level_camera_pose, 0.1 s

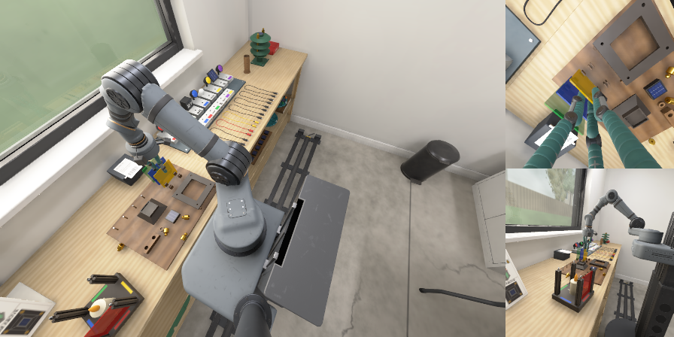R -422 726 446, 0 100 1, 91 0 -42, 16. Base. Camera 839, 0 85 53, 100 0 0
R395682362500600501591500458016 B500500500

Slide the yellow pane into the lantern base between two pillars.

R395682362500600501591500458000
